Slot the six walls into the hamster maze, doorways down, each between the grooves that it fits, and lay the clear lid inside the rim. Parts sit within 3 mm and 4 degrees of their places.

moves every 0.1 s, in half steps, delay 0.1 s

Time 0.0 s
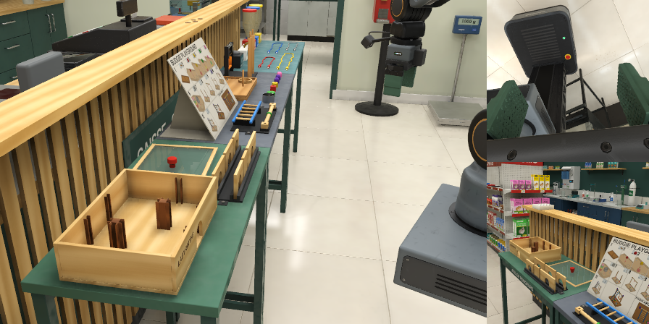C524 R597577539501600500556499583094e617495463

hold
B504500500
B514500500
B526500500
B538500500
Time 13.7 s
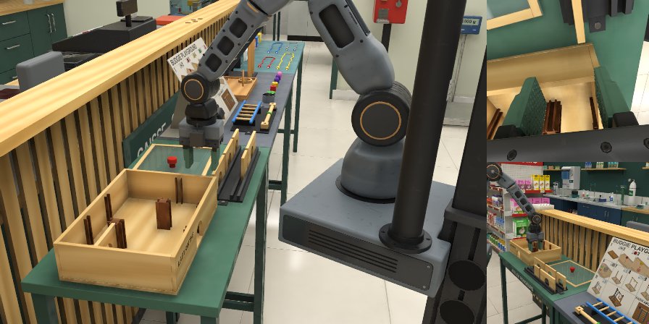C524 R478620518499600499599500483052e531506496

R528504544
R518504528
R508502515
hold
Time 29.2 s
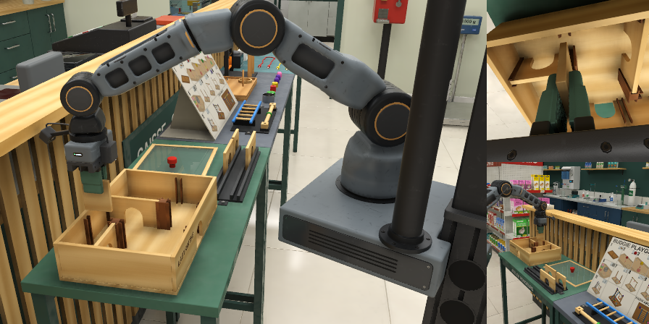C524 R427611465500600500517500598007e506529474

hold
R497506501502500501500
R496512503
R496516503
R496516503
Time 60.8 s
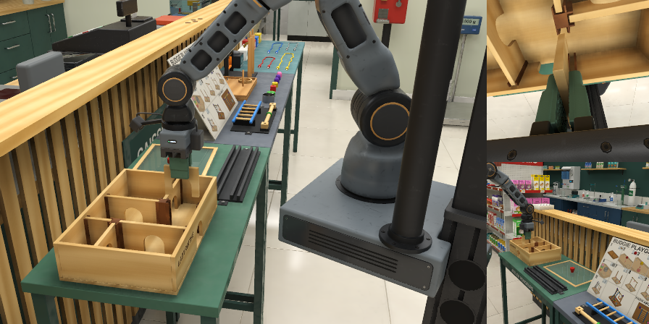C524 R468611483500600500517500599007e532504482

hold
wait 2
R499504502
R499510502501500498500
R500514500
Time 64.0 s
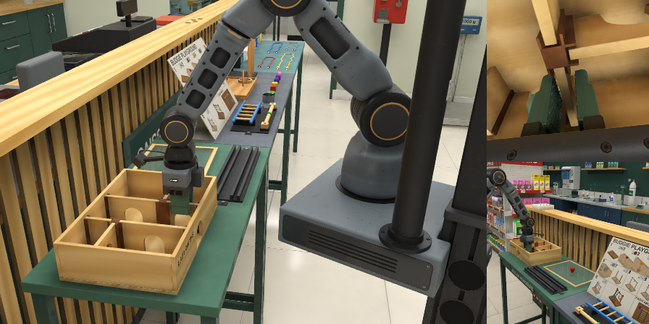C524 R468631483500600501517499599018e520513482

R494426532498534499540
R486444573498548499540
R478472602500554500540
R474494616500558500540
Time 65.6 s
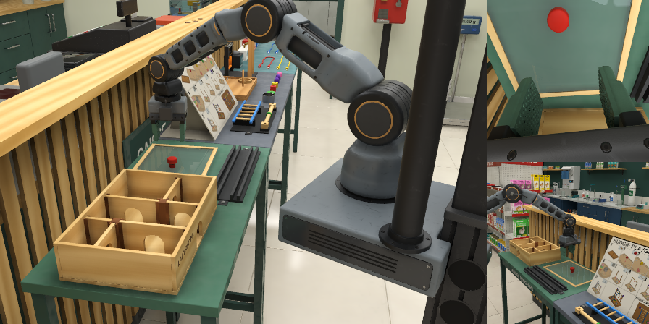C524 R451620561500600499600500498060e515533519

R495502515500508500500
hold
hold
R500500500
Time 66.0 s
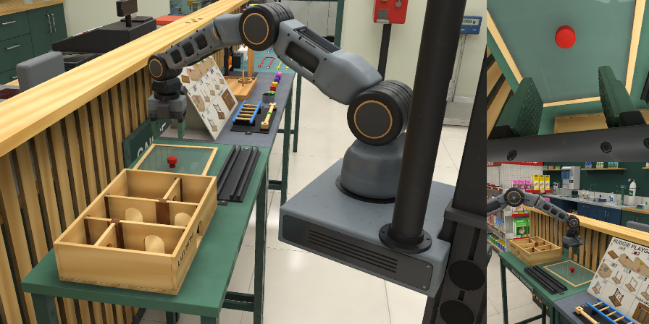C524 R450621566500600500599500488060e514537522

hold
R501506503500500500486
R502516505
R501534512
R500554518502500501500
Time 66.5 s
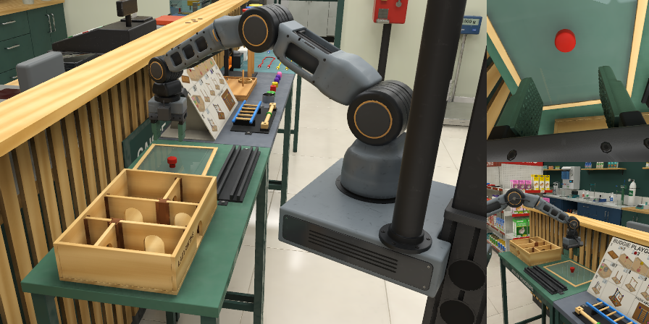C524 R450624567500600500599500488060e513538522

R501564521
R501562516
R502556510
R500550504
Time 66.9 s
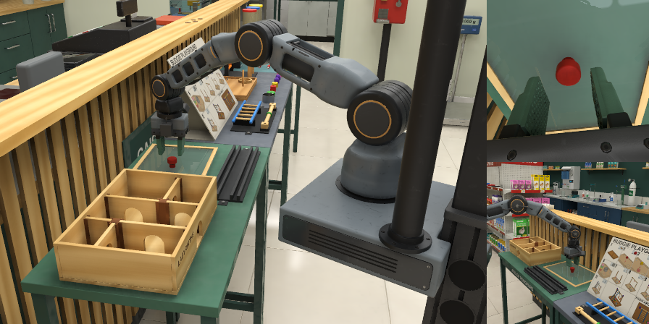C524 R450637571500600500599500488046e511546526

R499538502
R500524500
R501514498
hold
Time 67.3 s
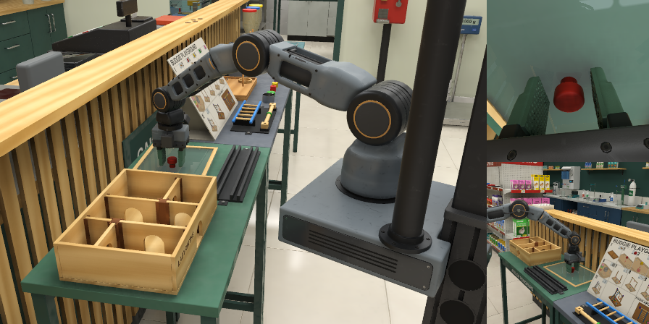C524 R450645571500600500599500488046e510552527

hold
R500500500501500498460
R500500500501500498460
R500502500500500500460
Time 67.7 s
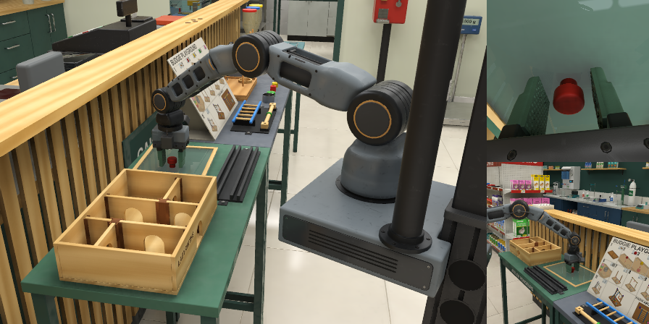C524 R450645571501600501599500488046e510553527

hold
R500500500500502500460
R500500500500502500465
hold
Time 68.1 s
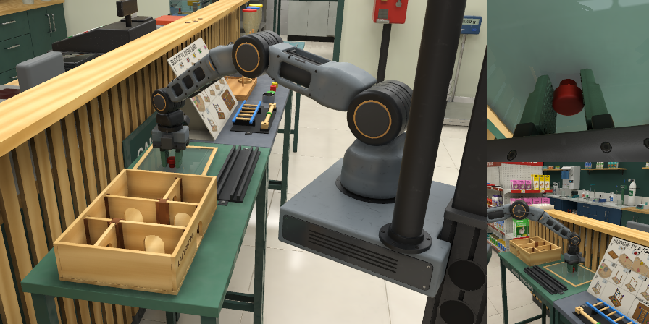C524 R450645571501600501599500488028e510553527

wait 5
R500488500
R500474500
R500448500
R500424500
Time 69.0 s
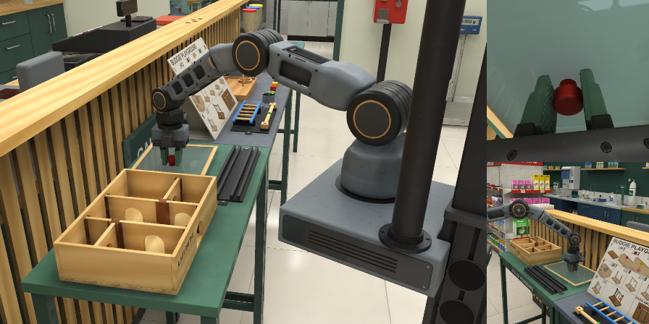C524 R450643571500600501599500487027e510551526

R500410500
R501404498
R501406489
R499416473
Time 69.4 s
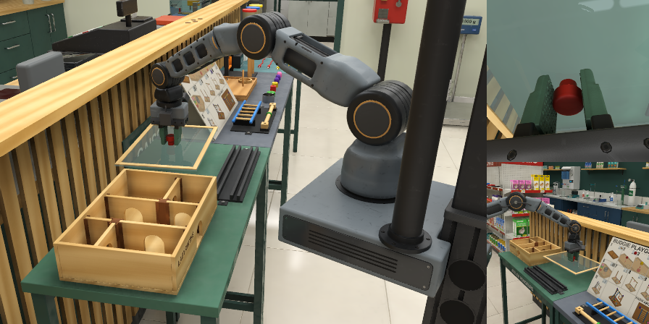C524 R450625571500600501599500487027e513541524

R499450436
R499484404
R497500388
R498502386498502499500
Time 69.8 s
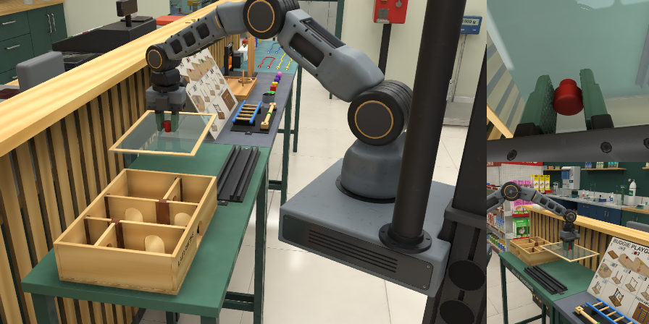C524 R450614558500600501599500487027e516528516

R500502387
R499502389
R498504386500502500500
R498504386
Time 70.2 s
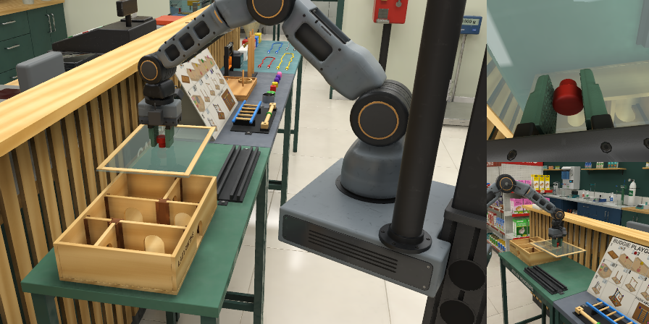C524 R450614533500600501599500486027e517520504

R497502388
R497502388497502501500
R497502388
R497502390
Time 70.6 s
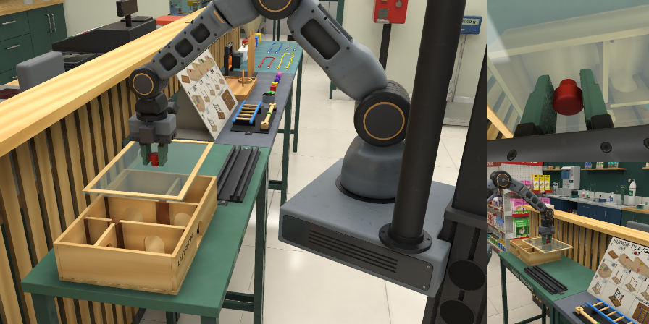C524 R449616507500600501599500484027e518516493

R498502402
R498502415
R499500431498502499500
R499500446
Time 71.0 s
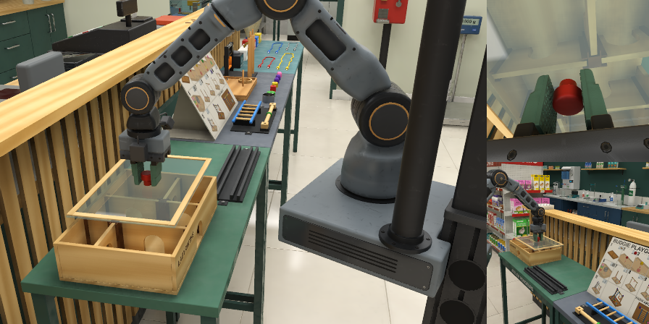C524 R449617485500600500599500484027e518515483

R499498464
R500498480
R500498491
hold
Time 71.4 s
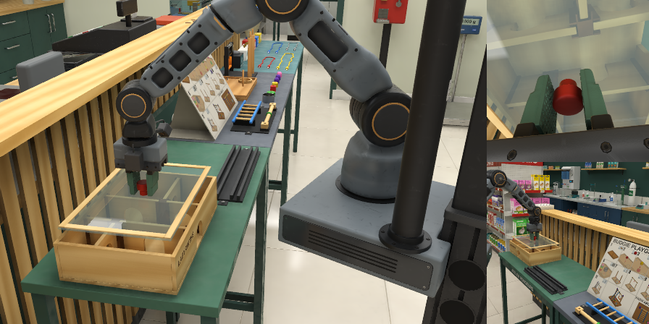C524 R449617476500600500599500483027e517515479

hold
hold
R503504504
R503512504499500497500
R504514502498502495500
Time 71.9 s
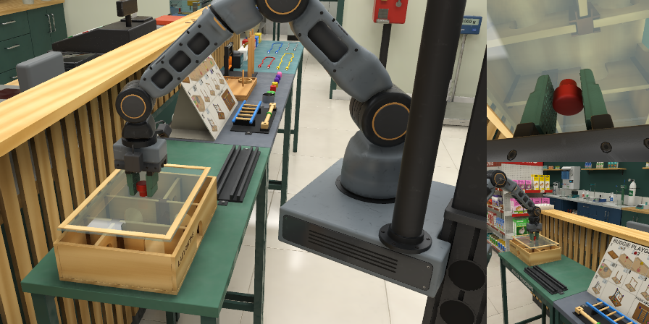C524 R449617476500600500599500483027e517515479

R500512500497502496500
R500510500498500499500
R499508502
R498504504
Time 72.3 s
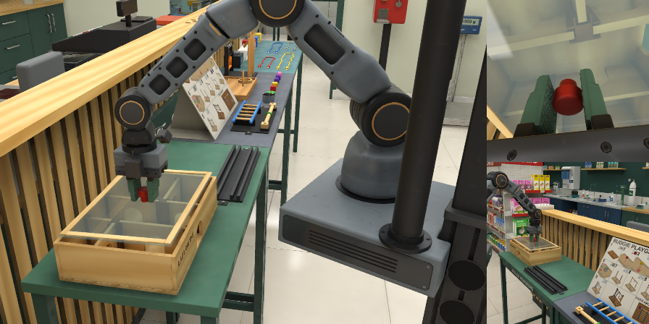C524 R449621476503600498598497482027e515518480

R496502505
R498504504
R499506502503500504500
R500508500505500504500
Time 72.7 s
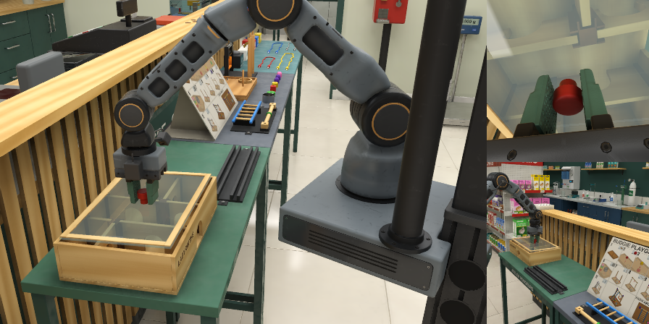C524 R449622477503600498598497483027e514518480

R500508500
R500506500502500501500
R500504500502500501500
hold
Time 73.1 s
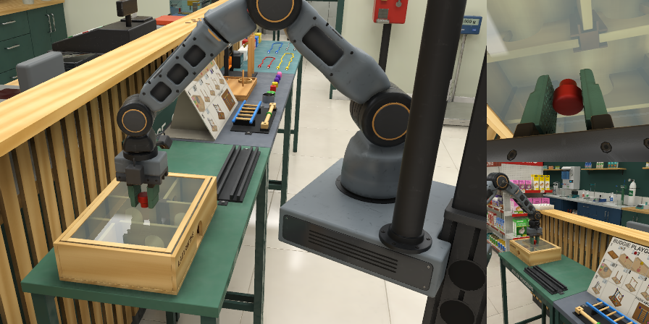C524 R449624477500600501598500483027e514519479

hold
hold
R500500500500500500513
hold
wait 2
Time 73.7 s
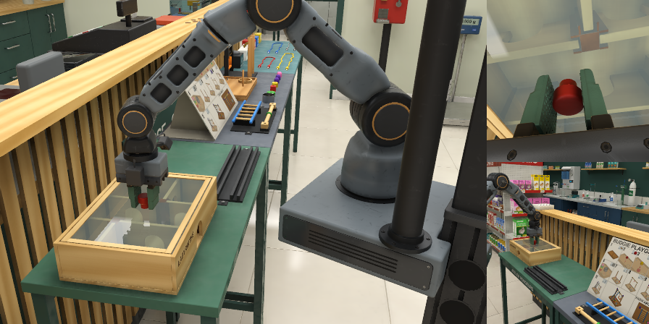C524 R449625477500600501598500483030e514519479

hold
hold
R502494501
R502484501
R503464499
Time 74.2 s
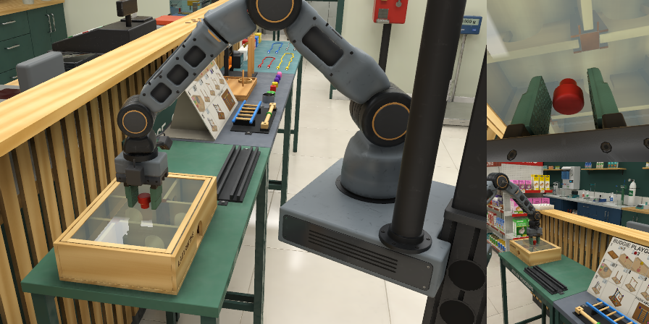C524 R449624477500600501598500483040e514519479

R503440499
R512422499500500500540
R526412497500500500540
R539416492500500500540
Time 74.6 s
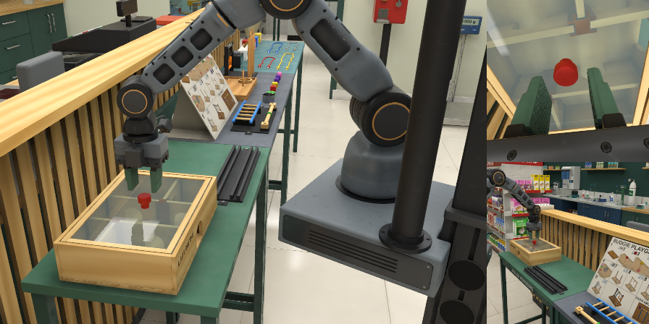C524 R449615477500600501598500483040e520513479

R546432491500500500540
R545452493500500500540
R538464494
R529474496
